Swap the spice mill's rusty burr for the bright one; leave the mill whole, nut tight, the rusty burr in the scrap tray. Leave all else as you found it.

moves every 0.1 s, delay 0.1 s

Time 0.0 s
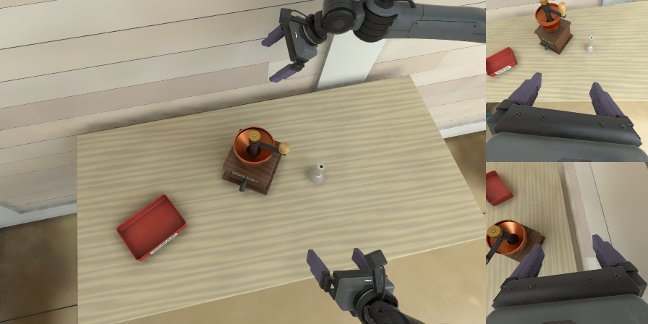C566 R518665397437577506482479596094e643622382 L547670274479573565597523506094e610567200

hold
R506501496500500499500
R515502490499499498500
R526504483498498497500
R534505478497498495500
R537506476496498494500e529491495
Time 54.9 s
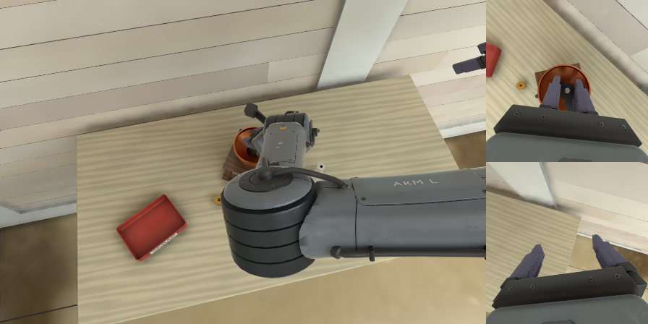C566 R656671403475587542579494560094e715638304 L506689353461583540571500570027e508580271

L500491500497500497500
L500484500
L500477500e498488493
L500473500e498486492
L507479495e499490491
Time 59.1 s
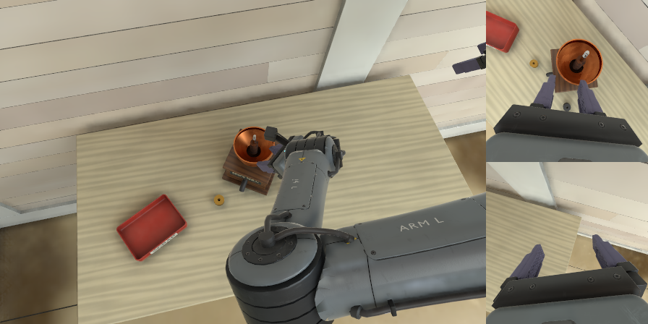C566 R656671403475587542579494560094e715638304 L511683337455583534560500580044e510582255

L460492510500495500500
L476511506500497500500
L490519502500498501500
L497513501
L499505500
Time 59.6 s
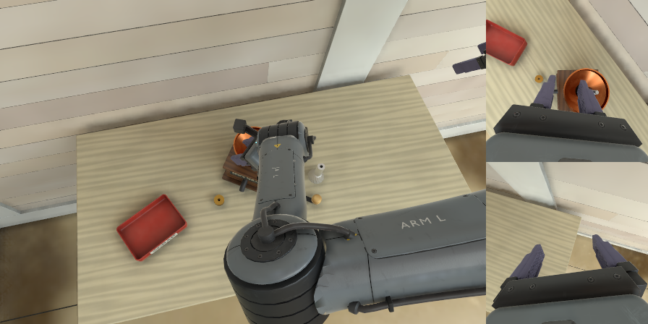C566 R656671403475587542579494560094e715638304 L499686341453583531555500583044e510583258

hold
hold
hold
L500514500
L500527501500499499500
L501521501
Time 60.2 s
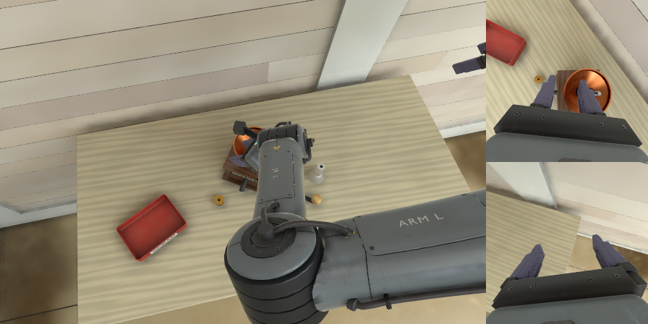C566 R656671403475587542579494560094e715638304 L499691340453583531555500583044e510586260

L501509500
hold
hold
hold
L500500501500500500460
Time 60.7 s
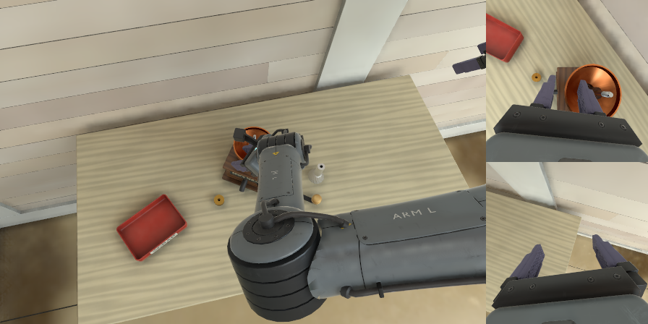C566 R656671403475587542579494560094e715638304 L499695341453583531555500584044e511587261

L500500500500500500460
L500500500500500500460
hold
hold
L500500500500500500466
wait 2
